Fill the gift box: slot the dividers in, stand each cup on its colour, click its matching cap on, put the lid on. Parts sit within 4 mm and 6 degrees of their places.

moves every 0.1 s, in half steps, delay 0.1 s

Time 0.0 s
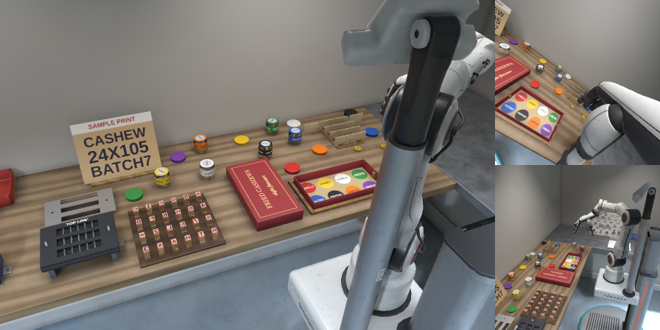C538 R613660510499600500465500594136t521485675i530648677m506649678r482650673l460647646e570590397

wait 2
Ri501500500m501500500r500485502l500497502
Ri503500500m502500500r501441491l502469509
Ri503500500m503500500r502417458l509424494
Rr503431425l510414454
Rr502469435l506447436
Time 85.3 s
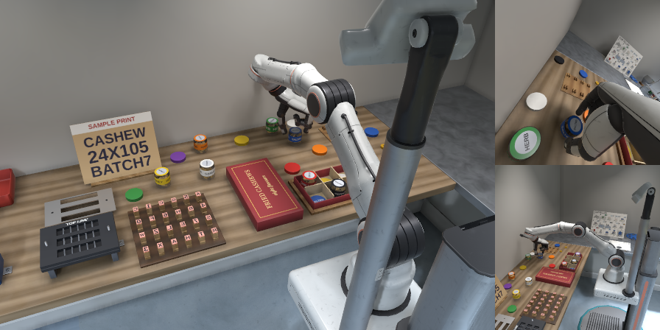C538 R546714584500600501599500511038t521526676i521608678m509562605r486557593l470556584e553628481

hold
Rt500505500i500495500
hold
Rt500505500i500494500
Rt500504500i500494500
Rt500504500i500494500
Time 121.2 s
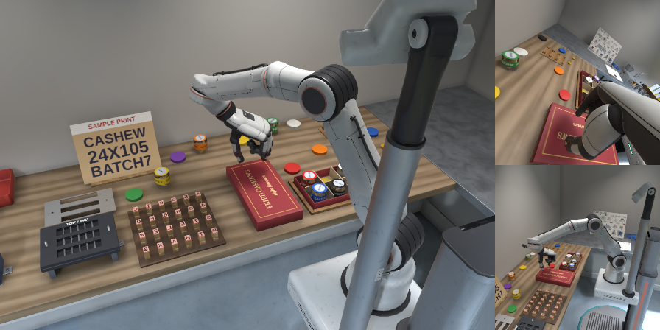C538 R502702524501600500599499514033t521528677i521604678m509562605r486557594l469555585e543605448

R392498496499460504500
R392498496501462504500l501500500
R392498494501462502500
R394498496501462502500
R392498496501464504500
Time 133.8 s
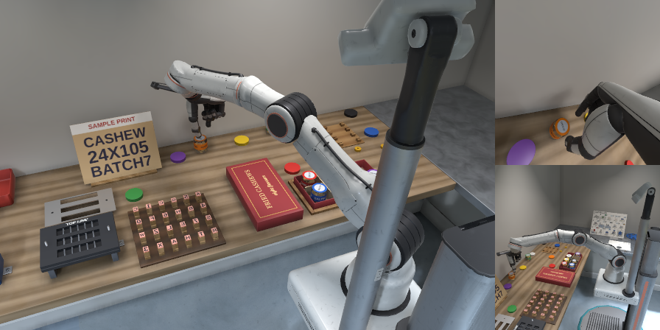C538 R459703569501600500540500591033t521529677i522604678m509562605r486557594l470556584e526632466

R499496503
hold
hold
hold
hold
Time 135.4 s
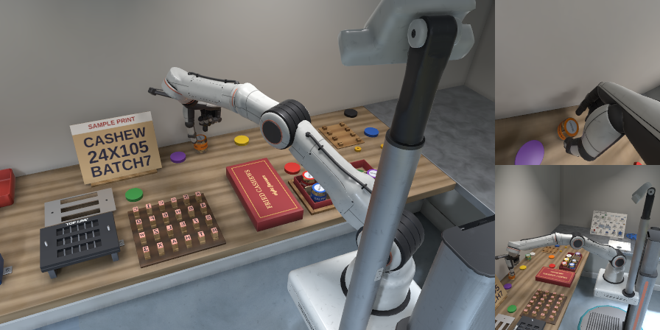C538 R457710570500600500540500592038t522525677i522608678m509562605r486557594l470556584e524636467

R504512499
hold
hold
hold
Rt500503500i500497500
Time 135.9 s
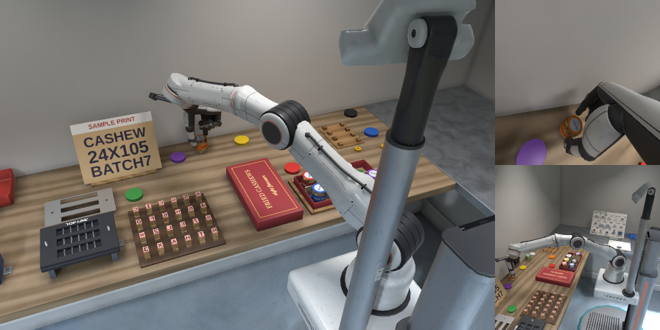C538 R457713570500600500540500592038t522525677i522608678m509562605r486557594l470556584e524636467

R502498499t500506500i500495500
Ri500495500
Rt500505500i500495500
Rt500504500i500495500
Rt500504500i500495500
Rt500499500i500499500
R504494499t500503499i500496499m500500499r500500499l500500499
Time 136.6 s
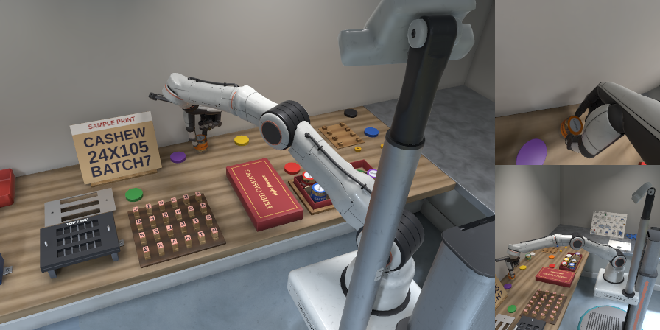C538 R457714570500600500540500592027t521533677i522601679m509562605r486557594l470556584e524636467

R509470497t500508498i500492498m500500495r500500496l500500496
R519444495500496500500t501510498i501490498l501501496
R541434490500488500500m500500495r500500496l501501496
R562440482500482500500t501510498m500500496r500500496l501501496
R579456476500480500500m500500496r500500496
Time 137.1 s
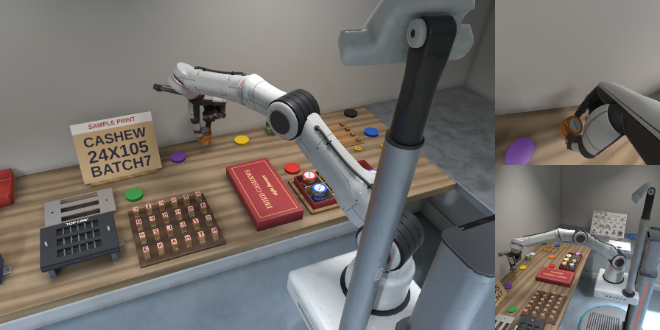C538 R463703568500600500535500594026t522533676i522599678m509562599r486557589l470557580e529627464

R590474472500480500500m500500496r500501496l500501497
R597486469498478501500t500509499m500500496r500501496l500501497
R603490467498476501500m500500496r500501496l500501497
R607492466500474500500m500500496r499501496l500501497
R605492467500472500500
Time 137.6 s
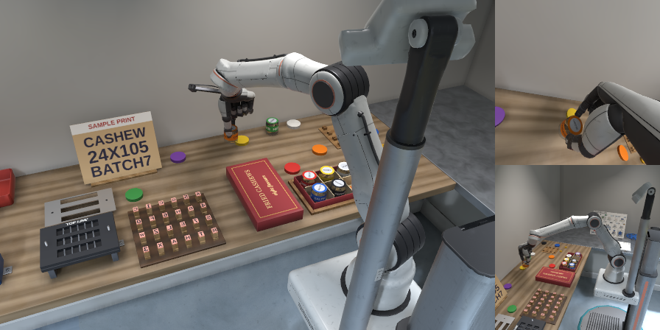C538 R488697561499600500513500599026t521533677i522599678m509562593r486558583l470558574e550603452

R603492467497472499500i501490498m500501497r499502498l500501498
R604492465497472499500
R599492462500472500500
R598492458500472500500m500501499r500502499
R588494460497474499500
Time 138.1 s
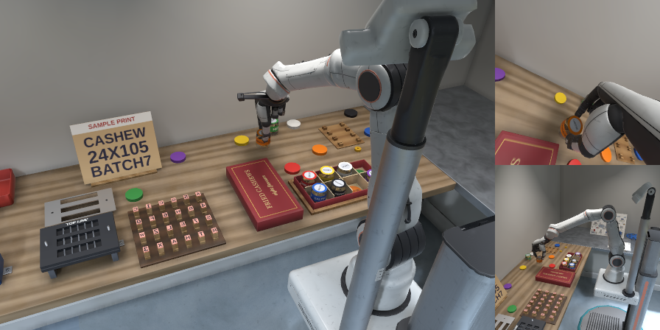C538 R516695551499600501485499599027t521533677i522599678m509563589r486560580l469559572e569591436

R581494460497474499500
R575494460498476501500
R569494460497478499500
R567496461497478499500
R568496459497478499500
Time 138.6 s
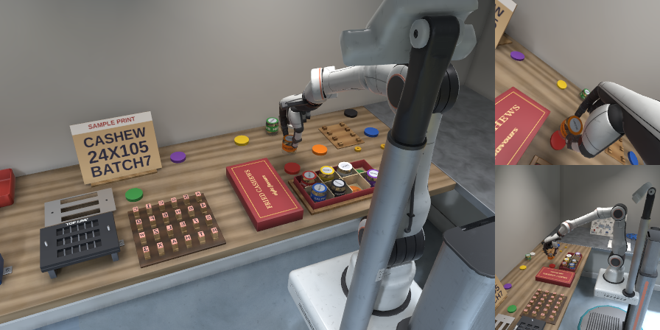C538 R538694541500600501463499593027t521533677i522599678m509564589r486561580l469559572e579588421

R572496457497476499500
R577494453498474501500
R582494451496474501500
R589494447496472499500
R593494445497472499500
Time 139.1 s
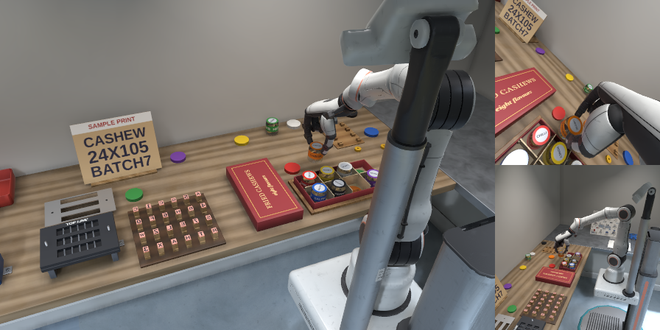C538 R559693528499600502442498582027t521533677i522599678m509564589r486561580l469559572e582588410

R593496445497474499500
R591502446496476499500
R585514448494478500500
R574528456495480498500
R547540472495488498500
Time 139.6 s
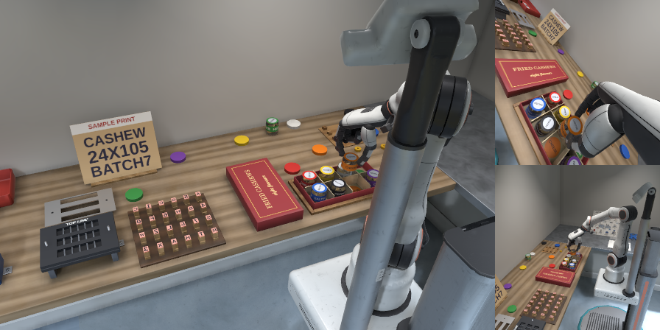C538 R584694514499600503425497566027t521533677i522599678m509564589r486561580l469559572e579588406

R523538487495494498500
R507520495
hold
hold
hold
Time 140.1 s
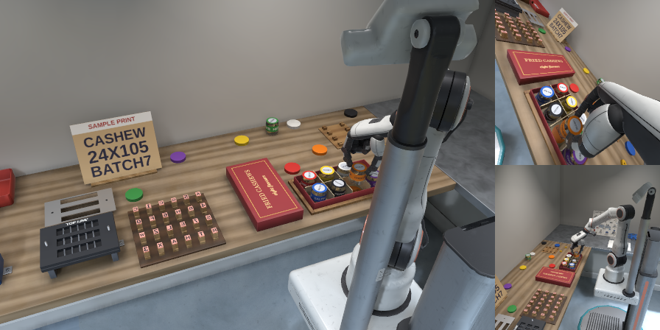C538 R589701511500600501423499563027t521533677i522599678m509564589r486561580l469559572e581588411

hold
hold
R498500501
hold
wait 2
R501516497
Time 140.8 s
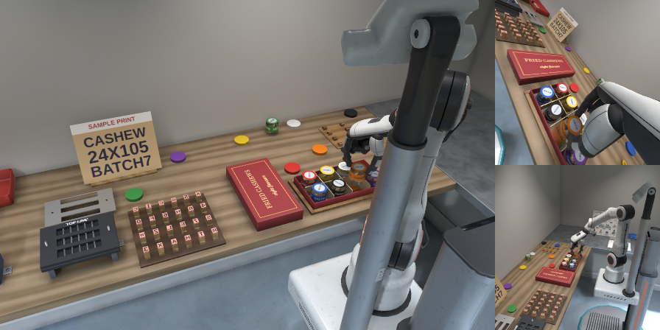C538 R588701511500600501423500563027t521533677i522599678m509564589r486561580l469559572e581588411

R502532499
R500540500498498501500
R500540500
R500534500
R499524498
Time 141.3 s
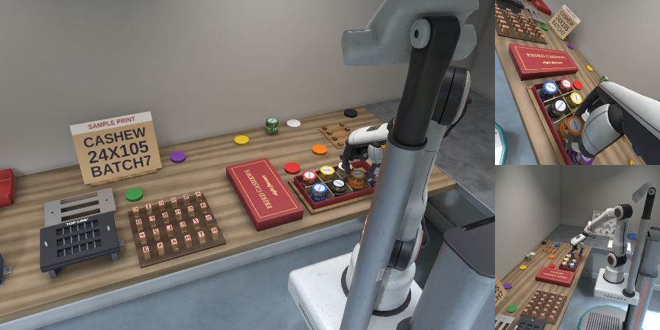C538 R589709511500600499422500562027t521533677i522599678m509564589r486561580l469559572e583588417

R499512498
hold
hold
Rt501507499i501493499
R500498500500502500500t500502500i500498500
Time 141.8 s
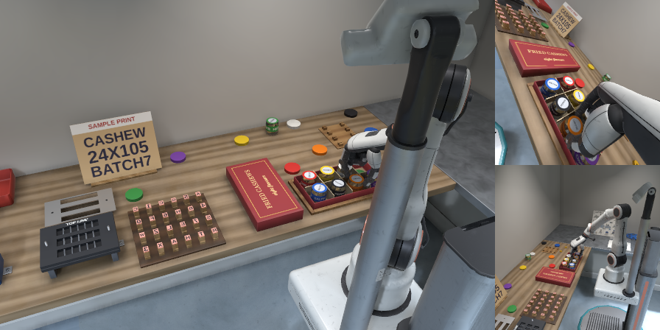C538 R589712511500600500422500563027t521533677i522599678m509564589r486561580l469559572e584588418

Rt500499500i500501500
Rt500499500i500501500
R500496500t500498500i500502500
R500490500500498500500t500498500i500502500
R499472503502498499500t500497500i500503500
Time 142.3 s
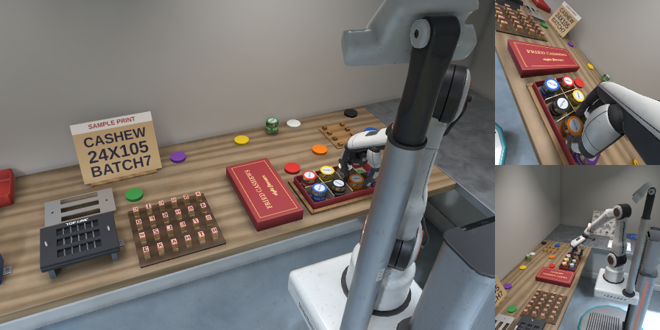C538 R589712511500600500422500563030t521531677i522602678m509564589r486561580l469559572e584588418

R493456509502498499500i500502500m500499505r500499502l500499502
R472454535505494496500m500499508r500500505l501497508
R454464561507490495500m500499508r500498505l501498505
R442480576509488495500m500500509r500497509l502497505
R440494581512486493500m500500508l501498504
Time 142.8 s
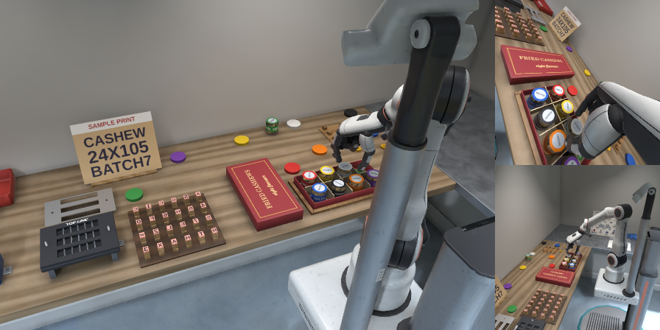C538 R581702521503600504419500558033t521529677i522604678m509563597r486560585l469557578e583588416

R437500584514486493500m500499507r500501505l501498504
R440500581516486492500m500500503r500500503
R440498581517484494500m500500502r500500503l500500502
R440498581517484494500r500499502l500501502
R438500582519484495500
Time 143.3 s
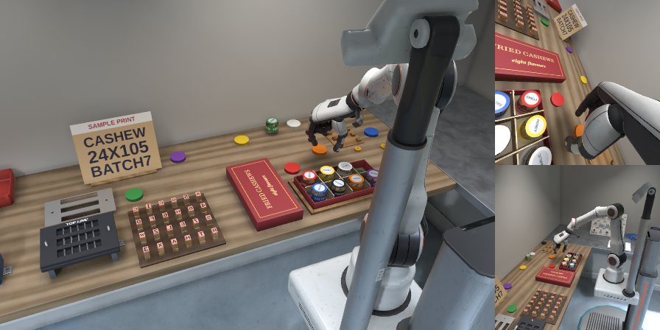C538 R565702545510598516411501546033t521528677i522604678m509562605r486558593l470554583e583589431

R440500581519484495500
R440500581519484495500
R438500582519484495500
R440500581518484498500
R441498583518484498500
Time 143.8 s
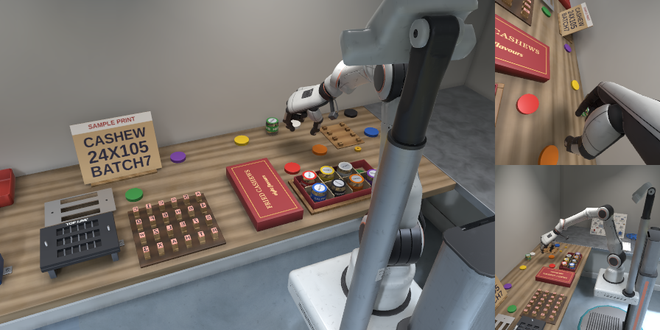C538 R548702568512594532405501532033t521528677i522604678m509562606r486558593l470555584e580594447

R441500583518484498500
R442500580518486498500
R444500580516486498500
R447500577515488499500
R457504562511492500500
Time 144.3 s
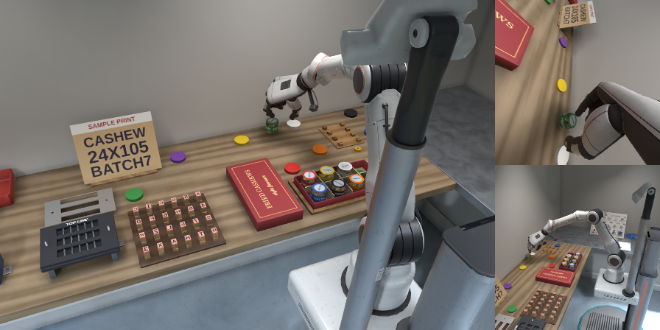C538 R531702592510589545402501519033t521528677i522604678m509562606r486558593l470555584e574604464

R468506548509494501500
R484502525
hold
hold
hold
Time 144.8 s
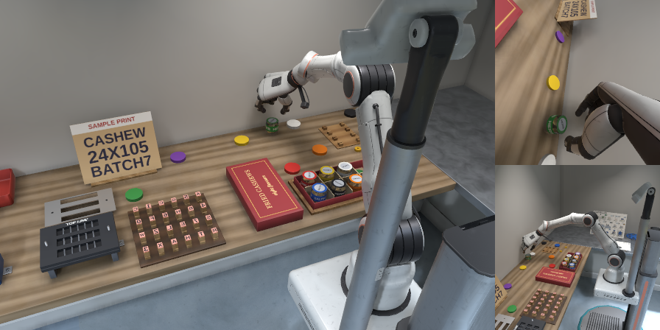C538 R525702600508587550401500516033t521528677i522604678m509562606r486558593l470555584e571611471

hold
hold
R502498499
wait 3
R499510498t500497500i499503500
R499524496
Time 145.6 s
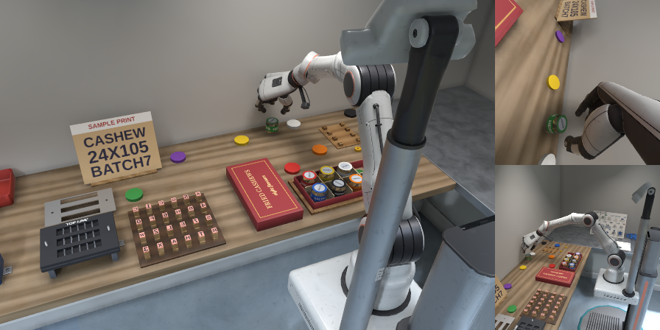C538 R525703600508586550401500516033t521528677i522604678m509562606r486558593l470555584e571611471

R499536496i500503500
R499538496
R501536497501500502500
R501526497
R502512499
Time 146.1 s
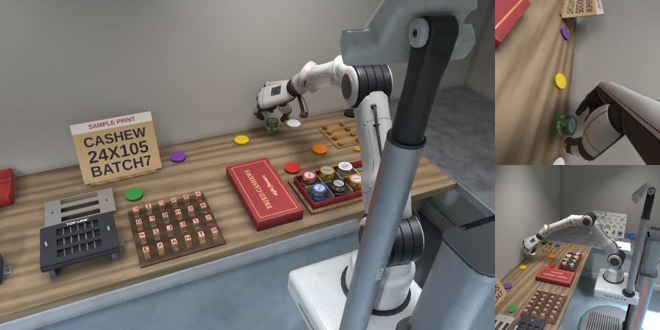C538 R524712600507586550401499516038t521526677i522608678m509562606r486558593l470555584e571613474

hold
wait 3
Rt500504500i500497500
R501498497500502500500t500506500i500495500
Rt500506500i500494500
Rt500505500i499494500
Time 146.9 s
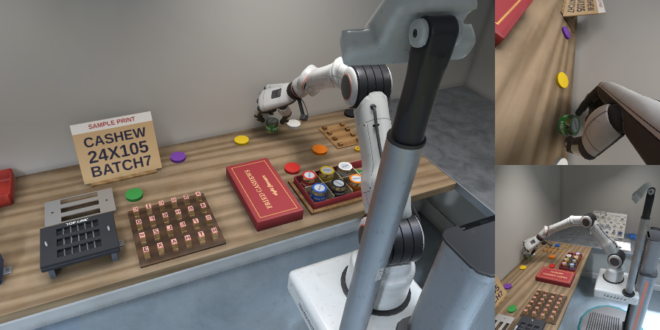C538 R525714600507586550401499516033t521529677i522605678m509562606r486558593l470555584e571613474

Rt500505500i499494500
Ri500494500
Rt501503499i501496499m499500499
R501494497t501506498i501493498m500500496r500500497l501501498
R505472496t501510498i501490498m500499495r500500496l501501496
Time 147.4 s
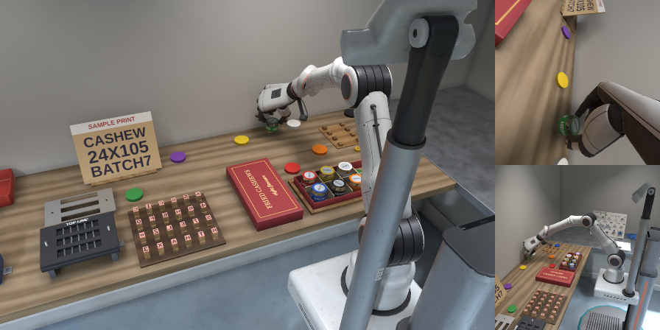C538 R525714600508586550401499517027t521533677i521600679m509562605r486558593l470555584e571613474

R511448490m500500495r500500496
R528434473500504500500t500510498m500500495r500500496l501501496
R546438456498508501500i501490498m500500496r500500496l501501497
R560452442499510498500m500500496r500501496l501501497
R568472435499512498500m500500496r500501496l500501497
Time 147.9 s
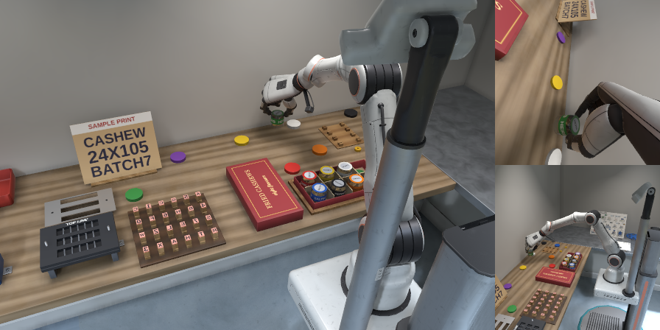C538 R530701595509586550402499519026t521534676i521599678m509562597r486558587l470557578e574606466

R572484429497514499500m500500496r499501496l500501497
R573490431497514499500m500500496r499501496l500501497
R574492429497514499500m500501496r499501496l500501497
R574492429497514499500
R575492431497514499500m500502498r500502498l500501499
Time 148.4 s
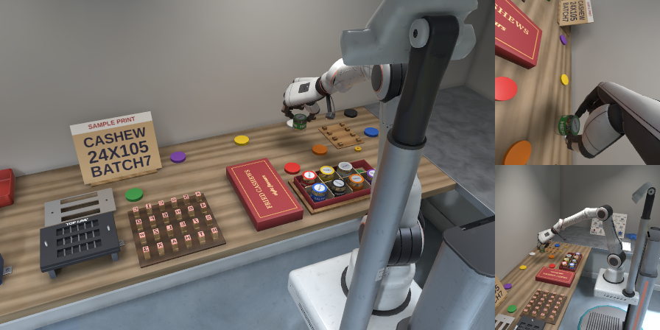C538 R550696576515586549405499531026t521534676i521599678m509562591r486559581l469559574e580594446

R574494429497514499500
R574494429497514499500
R572492429497514497500
R572492429497514497500
R574492429497514499500
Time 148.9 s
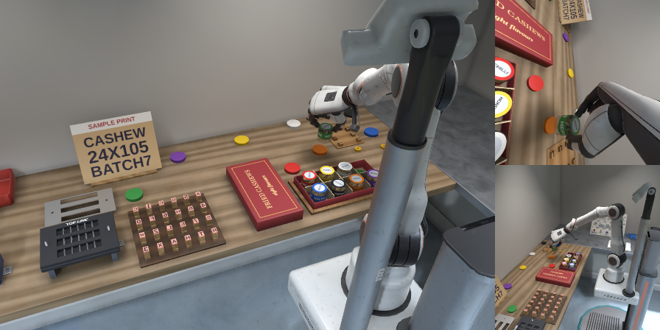C538 R570694557521586546410499543027t521534676i521599678m509564589r486561580l469560572e583589426

R575494431497514499500
R574498433497514497500
R572510434497512497500
R565522438497510499500
R546534458497508499500
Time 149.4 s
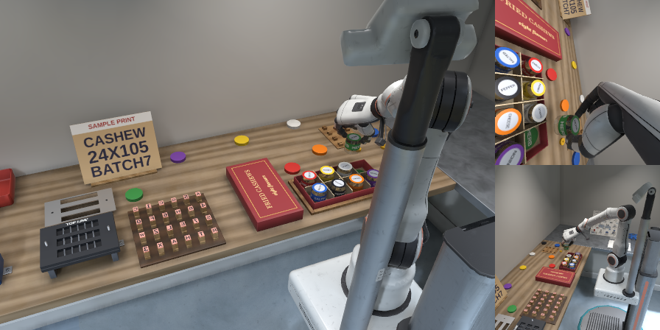C538 R591693539526586544415499553027t521534676i521599678m509564589r486561580l469560572e581588409

R526540478
R511530490
hold
hold
hold
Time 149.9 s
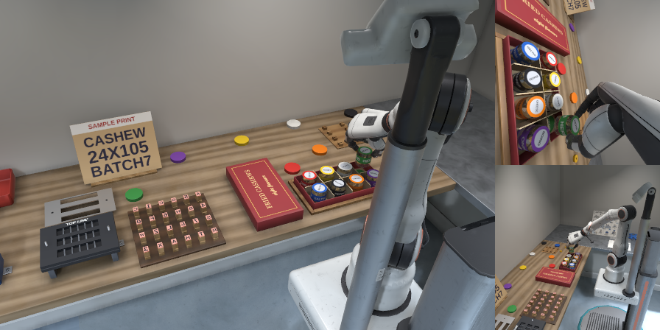C538 R598700532528586542417499556027t521533676i521599678m509564589r486561580l469560572e580588408

hold
hold
R500500500
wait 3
R499516503
R499532503
